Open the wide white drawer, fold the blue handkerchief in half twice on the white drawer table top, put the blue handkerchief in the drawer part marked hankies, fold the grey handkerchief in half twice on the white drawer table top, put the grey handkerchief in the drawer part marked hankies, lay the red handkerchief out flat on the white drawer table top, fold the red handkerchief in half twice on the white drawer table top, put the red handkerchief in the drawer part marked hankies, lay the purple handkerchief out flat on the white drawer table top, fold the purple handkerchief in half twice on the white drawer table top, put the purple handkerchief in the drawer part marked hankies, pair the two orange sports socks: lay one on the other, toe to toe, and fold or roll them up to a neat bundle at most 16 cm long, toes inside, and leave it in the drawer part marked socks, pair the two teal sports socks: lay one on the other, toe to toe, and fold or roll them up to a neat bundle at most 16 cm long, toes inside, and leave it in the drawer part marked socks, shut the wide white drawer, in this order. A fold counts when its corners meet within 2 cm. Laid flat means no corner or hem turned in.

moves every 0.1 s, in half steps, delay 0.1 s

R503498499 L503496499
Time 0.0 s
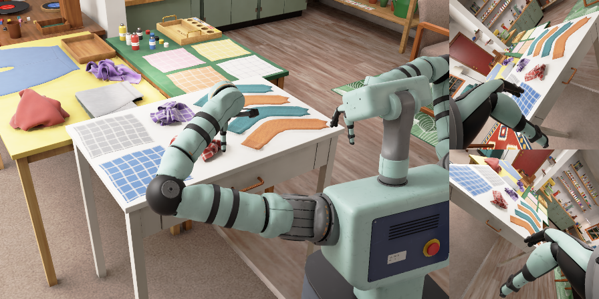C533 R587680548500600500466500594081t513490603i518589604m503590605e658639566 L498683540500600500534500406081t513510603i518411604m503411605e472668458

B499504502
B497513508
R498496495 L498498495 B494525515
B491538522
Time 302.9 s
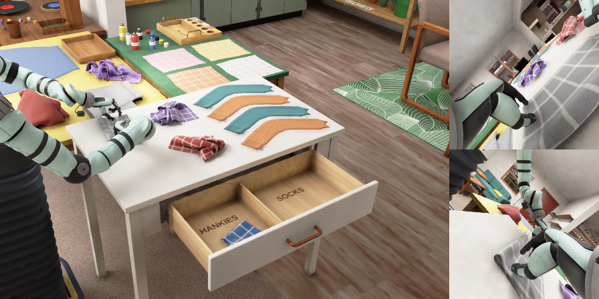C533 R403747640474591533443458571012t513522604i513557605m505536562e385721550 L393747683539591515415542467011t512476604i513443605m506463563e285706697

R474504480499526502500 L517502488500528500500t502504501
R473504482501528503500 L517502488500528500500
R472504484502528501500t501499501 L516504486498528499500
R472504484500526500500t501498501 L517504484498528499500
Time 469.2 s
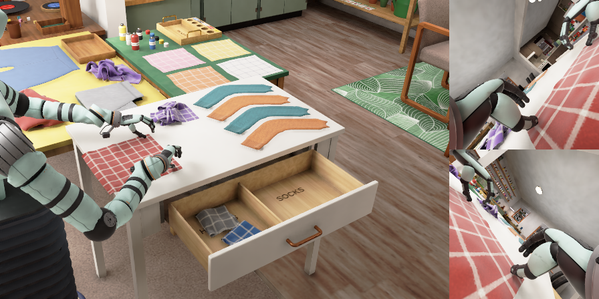C533 R460746604526579556533438571029t511517605i518559605m503558605e417722491 L430746650561579509422561488030t513484604i518441605m503442605e310715643

R496462498t501501499 L497462496t500498500
R495470497t502506499 L496470496t500494500
R495486497 Lt499493500
Rt502504500
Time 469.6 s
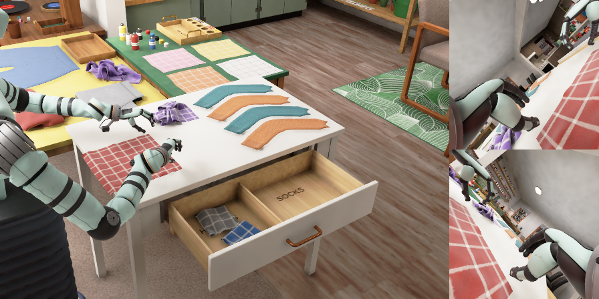C533 R460739604527579556533438571029t511517605i518559605m503558605e420720490 L430739650561579510422562488030t513484605i518441605m503442605e310712646

hold
hold
R471500486t500495500i500506500m500506500 L477500479t500505500i500494500m500494500
R445500471503498499500t500493500i500508500m500508500e487512482 L454498462501502498500t500508500i500492500m500492500
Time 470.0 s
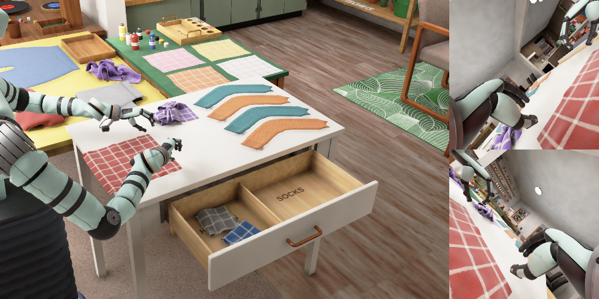C533 R459739604527579556533438571027t513519605i518559605m503559605e420720490 L430739650561579509422562488026t513480605i518441605m503442605e310712647

R423498457505494498500 L436496446501506494500m500493500e461512489
R409498450505492498500 L422498437501506494500
R410500448505492498500 L419498437501506494500
R414502448505492498500 L424500442499506493500
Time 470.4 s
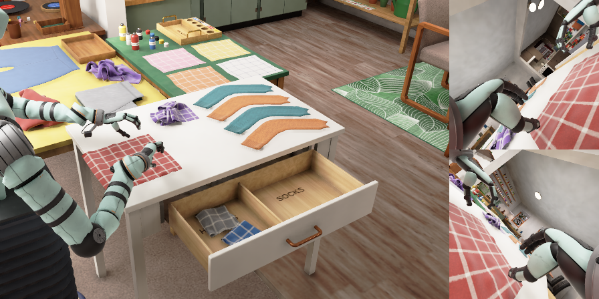C533 R440738594525576560529435570041t513513605i518567605m503566605e409727477 L413738637564576508424565491042t512488605i518434605m503434605e292716641

R420504449505492498500 L427502448498506495500
R427504450507492499500 L430502452500506496500
R432502453507492499500 L433502455501508494500
R438502454504494500500 L436502459501508494500
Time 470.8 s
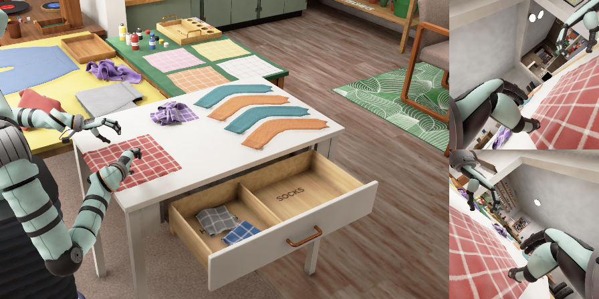C533 R426738584523573564525432569041t513513605i518567605m503566605e399729467 L400738628567574505426567494042t512488605i518433605m503434605e280718635

R444504454504494500500 L439504465501506494500
R451504455505492498500 L442504469499506493500
R459504457505492498500 L445504472499506493500
R465504458505492498500 L448502474501506494500
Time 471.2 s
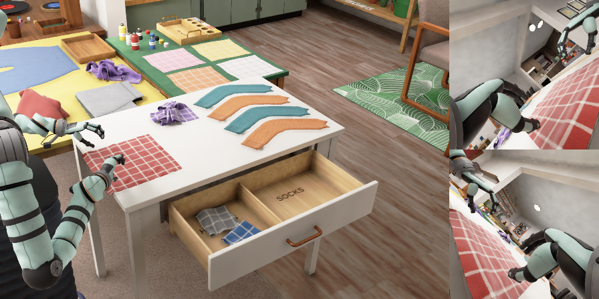C533 R414738575520571568521429567041t513513605i518567605m503566605e390729456 L387738620571570502430571498042t512488605i518433605m503434605e266717626

R470504461507492499500 L453504479501506494500
R477504462507492499500 L455504482499506493500
R482512460505492498500 L453512490500506496500
R487520458505494498500 L454522497500506496500
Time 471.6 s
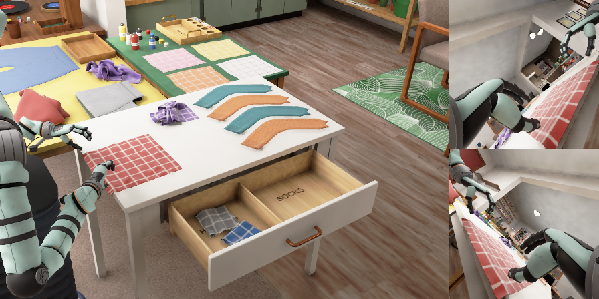C533 R409738566517567572517426565041t513513605i518567605m503566605e385725447 L377738616574567499433574501042t512488605i518433605m503434605e255715617

R493528465505494498500 L464528500501506494500
R496532478505494498500 L477532502501504494500
R496534489 L490532502499502497500
R499532497 L498532499
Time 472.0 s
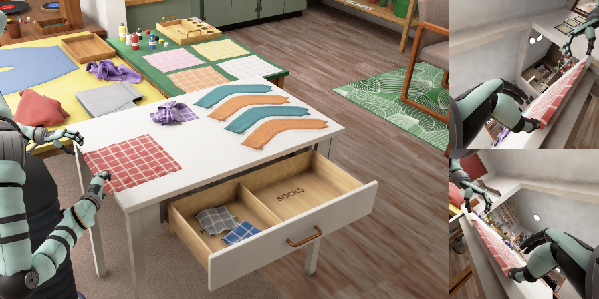C533 R407744560515564575513423563041t513513605i518567605m503566605e381722441 L370744616576564496436577503042t512488605i518433605m503434605e250713610

R499532502 L503534499
R498534504 L504534497
R498528504 L504528497
R498520504 L504520497
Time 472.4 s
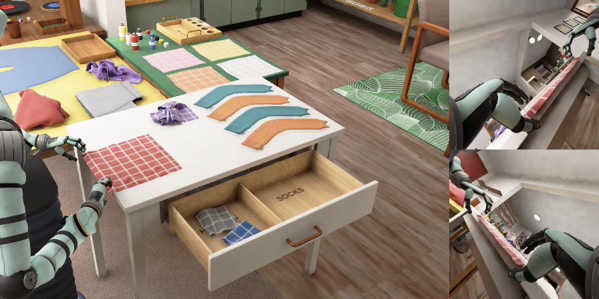C533 R408751561515564575513423563041t513513605i518567605m503566605e379724443 L371751617576564496436577503042t512488605i518433605m503434605e253717608

L501510498
R498504499
hold
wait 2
R501500507 L505500498
